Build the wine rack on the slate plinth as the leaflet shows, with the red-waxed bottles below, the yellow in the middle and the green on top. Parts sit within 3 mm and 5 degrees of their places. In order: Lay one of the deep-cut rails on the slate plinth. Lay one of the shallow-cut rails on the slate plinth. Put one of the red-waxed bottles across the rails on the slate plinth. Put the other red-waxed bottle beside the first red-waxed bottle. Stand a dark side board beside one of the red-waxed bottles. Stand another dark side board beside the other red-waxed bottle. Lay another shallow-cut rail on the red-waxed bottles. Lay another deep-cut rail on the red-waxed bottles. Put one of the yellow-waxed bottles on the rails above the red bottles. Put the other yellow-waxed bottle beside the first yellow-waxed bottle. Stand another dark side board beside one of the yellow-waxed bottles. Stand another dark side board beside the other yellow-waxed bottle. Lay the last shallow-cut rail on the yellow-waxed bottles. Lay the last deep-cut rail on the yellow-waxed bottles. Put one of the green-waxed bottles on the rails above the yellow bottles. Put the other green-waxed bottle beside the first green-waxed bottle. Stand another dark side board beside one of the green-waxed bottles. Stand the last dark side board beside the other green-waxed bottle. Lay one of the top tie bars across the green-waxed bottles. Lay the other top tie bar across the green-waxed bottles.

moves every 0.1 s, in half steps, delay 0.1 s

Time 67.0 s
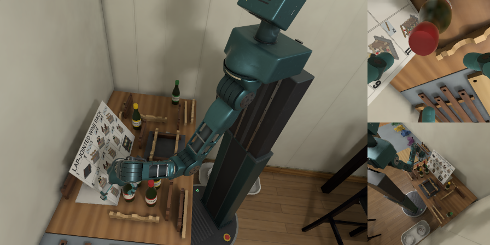C545 R457713359482598503549512413095t500444653i548528652m452528652e524686378

R519506485520480488500
hold
hold
hold
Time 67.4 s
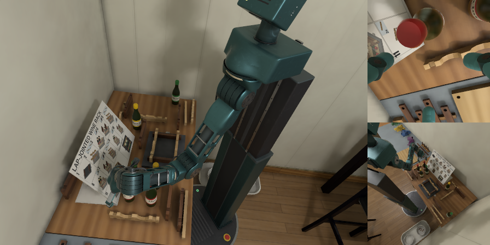C545 R459714358485599508554515417095t500444653i548528652m452528652e524686376

hold
R517504488514486489500
R534508477531472478500
R543510472539464472500
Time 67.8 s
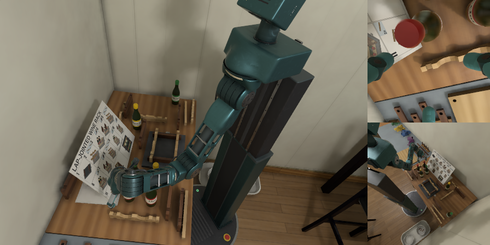C545 R462714356492598517563518424095t500444653i548528652m452528652e524685373

R545512473539464471500
R545512478539466471500
R546512480539468471500
R547512483539468471500
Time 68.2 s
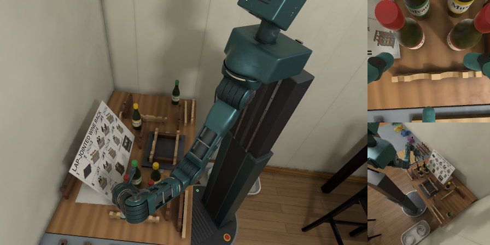C545 R473717352505588548585521452095t500444653i548528652m452528652e526683366

R549512487539468471500
R548514493539468471500
R547516497538470470500
R544520502537472471500
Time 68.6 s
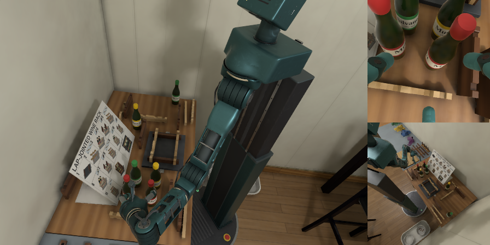C545 R482719351508571570596513475095t500444653i548528652m452528652e530682362

R540524509533474474500
R532526516526478479500
R524524519519484485500
R513516513
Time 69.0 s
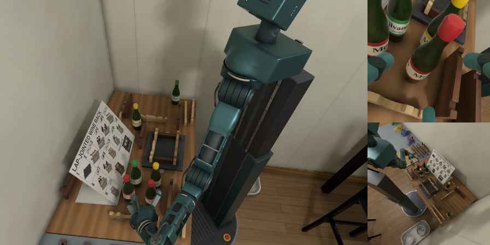C545 R489724355505553585600500493095t500444653i548528652m452528652e535683362

R504506504502498496500
hold
R498500499
R499502502t500503500i498499500m502499500
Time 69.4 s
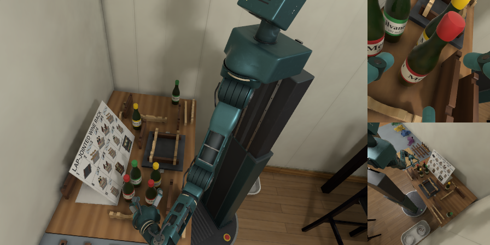C545 R489724355506553585600499494095t500444653i548528652m452528652e535684362

R501514512t500504500i495497500m505497500
R502526523t500512499i485491499m515491499
R502536532t500502500i497498500m503498500
R502540537501502503500t500499500i503501500m497502500
